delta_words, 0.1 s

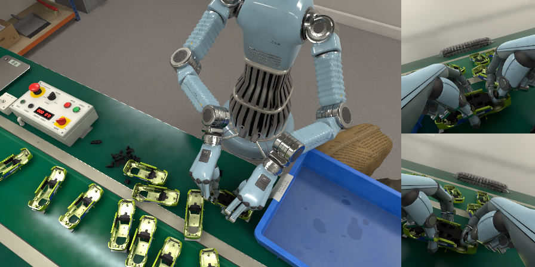R 34 863 364, 35 91 -23, -50 -2 -87, 0, tips 17 82 126, 20 92 126, 5 72 72, -10 64 58, -22 63 51. L 84 864 336, -39 91 16, 46 5 88, 50, tips 16 -54 128, 25 -120 128, 7 -120 127, -10 -64 58, -22 -63 51. Camera 898, -1 82 57, 100 1 0

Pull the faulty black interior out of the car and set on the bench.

R right 8 up 3 near 4 tipaway 0t501512495i501487496m502499497r499501499l501500500 L left 2 down 1 away 1 tipaway 0 close 15t501484499i499513499m500513498r499499500l500501500
